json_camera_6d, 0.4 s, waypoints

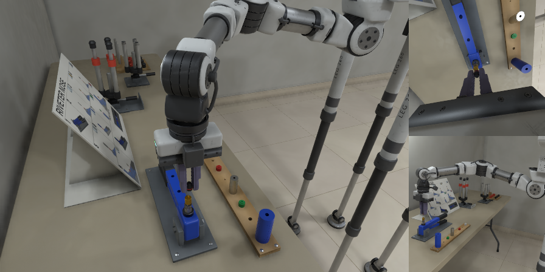R -30 93 535, -1 83 55, 96 -15 25, 12. Base. Camera 1293, 2 -84 -55
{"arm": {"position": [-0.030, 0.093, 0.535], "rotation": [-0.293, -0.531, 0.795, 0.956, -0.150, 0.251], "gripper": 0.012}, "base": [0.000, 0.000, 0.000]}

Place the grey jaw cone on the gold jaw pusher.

{"arm": {"position": [-0.032, 0.100, 0.537], "rotation": [-0.293, -0.529, 0.796, 0.956, -0.146, 0.255], "gripper": 0.007}, "base": [0.000, 0.000, 0.000]}
